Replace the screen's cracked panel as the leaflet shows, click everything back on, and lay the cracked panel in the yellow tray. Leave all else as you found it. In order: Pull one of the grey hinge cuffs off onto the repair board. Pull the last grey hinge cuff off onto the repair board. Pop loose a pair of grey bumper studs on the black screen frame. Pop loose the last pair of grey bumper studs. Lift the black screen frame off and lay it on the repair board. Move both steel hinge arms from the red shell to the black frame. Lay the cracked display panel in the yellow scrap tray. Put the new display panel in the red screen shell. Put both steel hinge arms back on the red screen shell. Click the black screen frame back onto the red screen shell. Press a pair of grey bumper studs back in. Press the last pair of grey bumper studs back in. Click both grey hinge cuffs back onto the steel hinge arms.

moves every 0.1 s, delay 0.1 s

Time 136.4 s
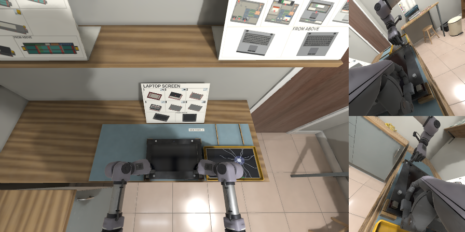C564 R540716264493600500402493519010t514529609i522562610m505545563r488542556l472540551e557650186 L461716264506600499402506481009t515471609i522438610m505455563r488458556l472460551e443651187 E500564

hold
R501500499500501500500 L500500499
R501500494500504500500 L500501494
R502501488500506500500 L499501488501499500500
R502502484 L499501485
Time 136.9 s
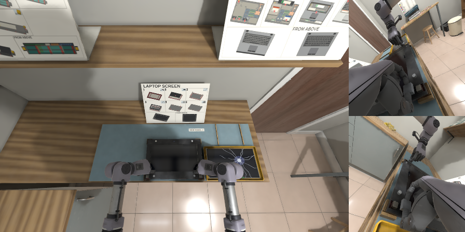C564 R540716263493600500403493521010t515529609i522562610m505545563r488543556l472541551e557650184 L461716264506600499402506481009t515471609i522438610m505455563r488458556l472460551e443650186 E500564

R501502487 L500501487
R500501494 L501502494
R500501499 L500502498
R500502499 L500502500
R500503499 L500503500
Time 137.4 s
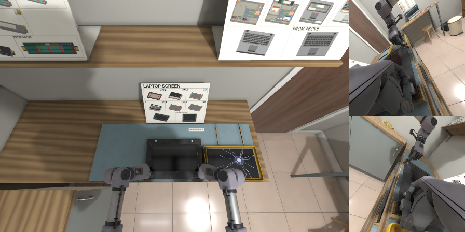C564 R540717258493600500403493524010t515529609i522562610m505545563r488543556l472541550e558649179 L461717259506600500402506480009t515471609i522438610m505455563r488458556l472460551e442649181 E500564

L499502500
R501501500
R500501500 L499500499
R500501499 L501501499
R499501499
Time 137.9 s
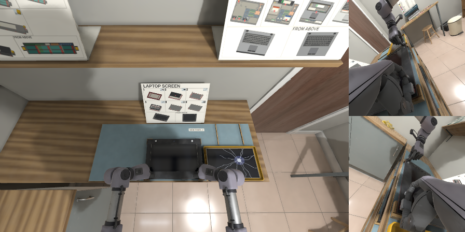C564 R540718258493600500403493524010t515529609i522562610m505545563r488543556l472541550e558649179 L460718259506600500402506480009t515471609i522438610m505455563r488458556l472460551e442649181 E500564

R498500500 L502501501
R499500502
R501501502 L499500502
L499500501
R500502500 L499501500
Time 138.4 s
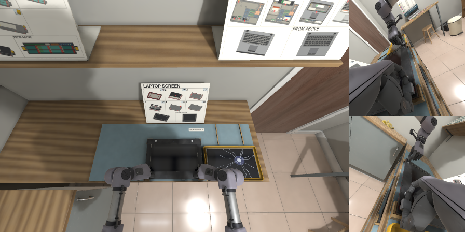C564 R540718258493600500403493524009t515529609i522562610m505545563r488543556l472541550e558649179 L461718259506600500402506480009t515471609i522438610m505455563r488458556l472460551e442649181 E500564

R499503500 L500503500
R499504499 L500504500
R500504500 L500505500
R500506500 L500507500
R500507499 L500508500
